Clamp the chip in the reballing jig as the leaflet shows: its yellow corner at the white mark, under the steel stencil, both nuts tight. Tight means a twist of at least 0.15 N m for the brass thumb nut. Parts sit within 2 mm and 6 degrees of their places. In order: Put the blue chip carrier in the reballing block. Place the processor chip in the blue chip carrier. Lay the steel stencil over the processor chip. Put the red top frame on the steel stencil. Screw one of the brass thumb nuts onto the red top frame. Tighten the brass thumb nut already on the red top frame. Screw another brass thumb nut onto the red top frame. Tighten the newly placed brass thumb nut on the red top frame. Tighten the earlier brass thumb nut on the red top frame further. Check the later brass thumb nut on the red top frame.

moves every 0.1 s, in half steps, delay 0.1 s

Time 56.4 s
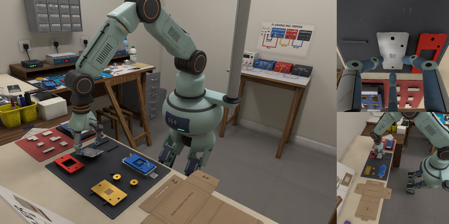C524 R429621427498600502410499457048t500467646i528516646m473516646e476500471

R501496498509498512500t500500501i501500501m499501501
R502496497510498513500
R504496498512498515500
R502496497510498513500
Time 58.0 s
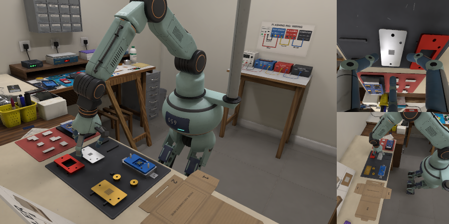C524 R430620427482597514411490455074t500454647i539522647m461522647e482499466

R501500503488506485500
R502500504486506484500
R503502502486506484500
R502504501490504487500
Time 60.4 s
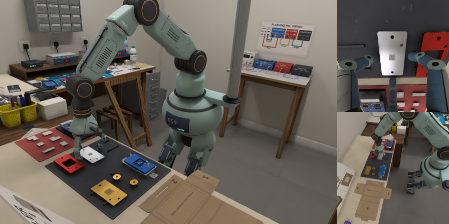C524 R429626428500600500407500462078t500453647i541523646m460523646e475502470

R502504501
R503498499i501501501
R503492499i501501500m498501501
R501484498m499500500
R501482498
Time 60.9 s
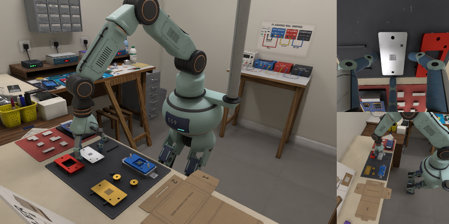C524 R430625428500600500407500462079t500453647i541524647m459524647e475501470

R501482498i499500500m501500500
R501484498m501500500
R501488498
R503494499
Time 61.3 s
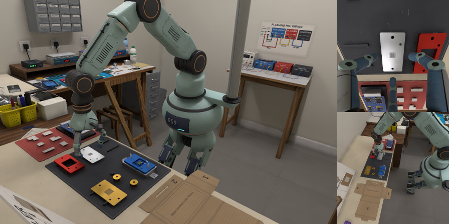C524 R430621428500600500407500462079t500453647i541524647m459524647e476499471

hold
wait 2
Rt500498500i502500500m499501500
Rt500490502i509505502m491505502
Rt500480503i520511502m481511502
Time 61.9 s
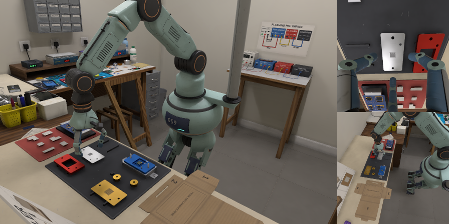C524 R430620428500600500407500462079t500453647i541524647m459524647e477498471

Rt500471500i525515500m475514500
Rt500479498i521512497m479512497
Rt500485497i512507497
hold
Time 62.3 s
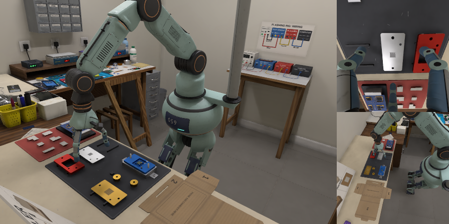C524 R430620428500600500407500462137t500424648i566538648m434538648e477498471

hold
Rt500501500m499500500
Rt500514500i489494500m511494500
R500502500t500513500
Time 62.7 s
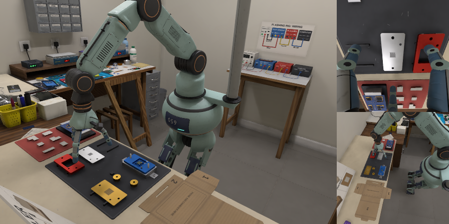C524 R430620428500600500407500462142t500417647i571541646m429541646e477498471

R500506500t500510500i490494500m510494500
R500508500t500506500i491494500m509494500
R500506500t500506500i490494500m510494500
Rt500505500i490494500m510494500
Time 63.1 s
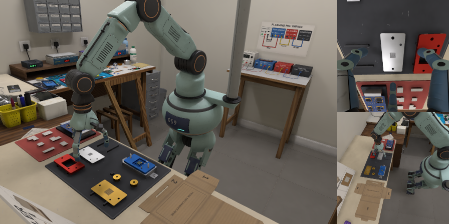C524 R430621428500600500407500462118t500432647i558533647m443533647e476499471

Rt500506500i490494500m510494500
Rt500507500i490494500m510494500
Rt500508499i490494499m510494499
Rt500509499i492495497m506497499
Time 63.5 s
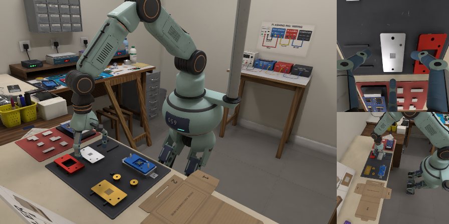C524 R430622428500600500407500462093t500440647i545526647m455526647e476499471

Rt500509500i496498499m504498499
Rt500509500i497499499m503498498
Rt500504500i498499500m502499500
Rt500503500i494496498m507496498
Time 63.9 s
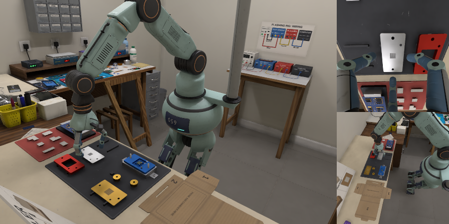C524 R430622428500600500407500462074t500452647i537522645m462522645e476499471

Rt500505498i500500499m501500500
Rt500508494i497498494m503498494
Rt500506495m502499494
Rt500505494
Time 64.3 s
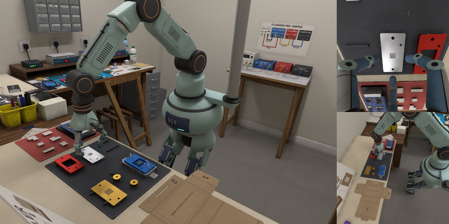C524 R430622428500600500407500462064t500458644i534520643m466520643e476499471

Rt500503499i497499499m502499499
Rt500501499i500500499m500500499
Rt500500501i498499499m502499499
Rt500503500i495497498m505497498
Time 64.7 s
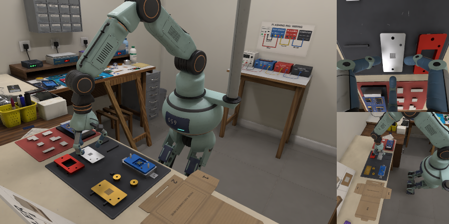C524 R430622428500600500407500462057t500463640i531518638m469518638e476499471

Rt500500498i501501500m499500500
hold
Rm497502501
hold
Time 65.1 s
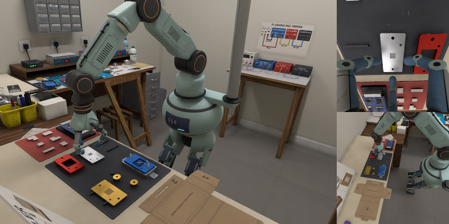C524 R430622428500600500407500462056t500463638i531518638m469518638e476499471

R499502502t500496505i505502505m495503505
R499508502
R499512502
R499512502
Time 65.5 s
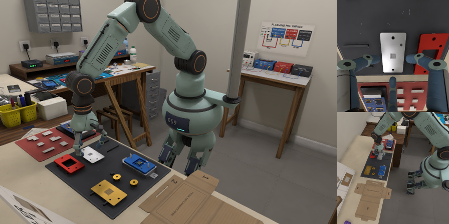C524 R430623428500600500407500462066t500460642i536520642m464521643e476500471

R497512501i500500501
R500512500
R500510500t500499500
R500508500
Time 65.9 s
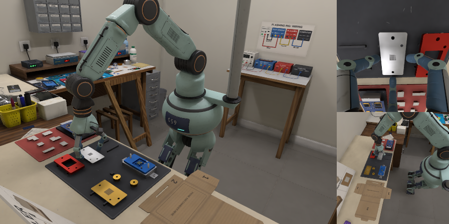C524 R430625428500600500407500462067t500459643i536521643m464521643e475501470

R500506500
hold
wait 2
Rt500505495i495498494m505497494
Rt500505494
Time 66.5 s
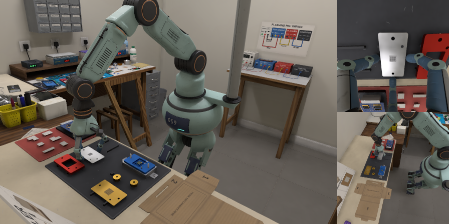C524 R430626428500600500407500462067t500459643i536520644m464521643e475502470

Rt500505494i496498494m505497494
Rt500503497i496498494m504498494
Ri496498495
Rm500500499
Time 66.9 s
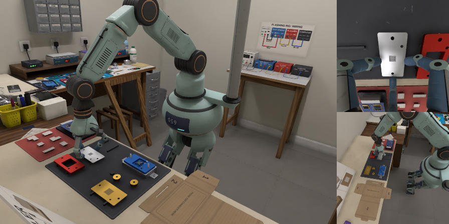C524 R430626428500600500407500462053t500465636i530518636m471517635e475502470

Rt500501503i497498501m503498501
Rt500503502i496496500m505497500
hold
R500500500t500505497i493495495m507496495
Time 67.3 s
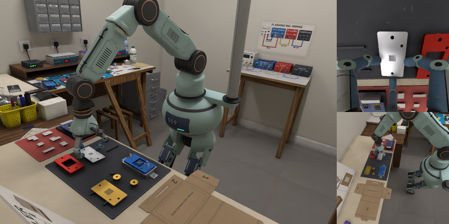C524 R430626428500600500407500462054t500464639i529518635m471517635e475502470

R500498500503498499500t500505497
R500494500504498498500
R500488500504498498500
R500486500505498496500
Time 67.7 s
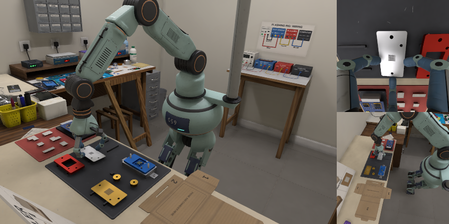C524 R430625428501600502408502462053t500463638i529517634m471516634e475502470

R500486500506498494500
R500490500505498496500
R498490499504498498500
hold
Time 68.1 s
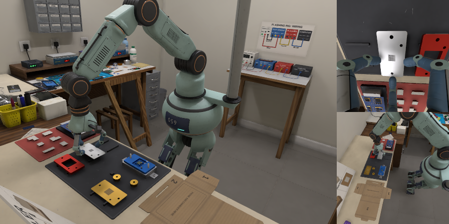C524 R430623428504600505408506460053t500463638i529517633m471516633e475502470

R500498500
hold
hold
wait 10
R504492498501500498500
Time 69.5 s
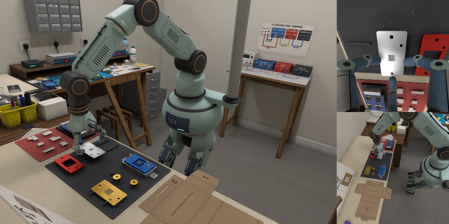C524 R430622428505600506409507460053t500463638i529517633m471516633e475502469

R508484498
R514478497502500497500
R522476495
R532482489502502497500
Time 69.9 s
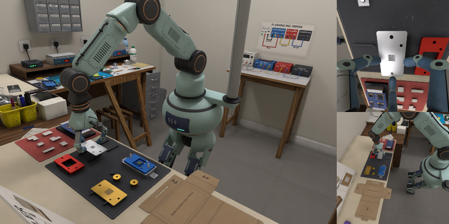C524 R432618428506600507409509460053t500463638i529517633m471516633e476501470

R543488487
R548494487
R546492486
R547492484
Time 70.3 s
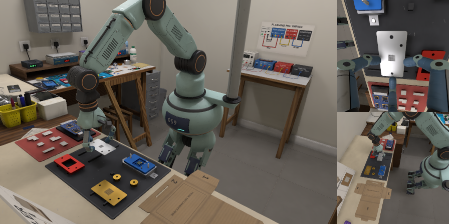C524 R442616425507599508409510461053t500463638i529517633m471516633e480497469

R548494483
R550498484
R552500485
R551500486
